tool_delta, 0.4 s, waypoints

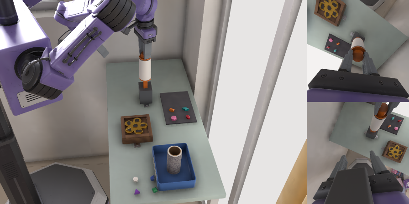R -206 708 1106, 38 87 33, 65 0 -76, 68. L -29 736 1122, 0 100 0, -44 0 90, 30. Base. Camera 980, 0 66 75, 100 -1 0

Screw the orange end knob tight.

R500500499500500500500 L500500501500500615470 B499500500
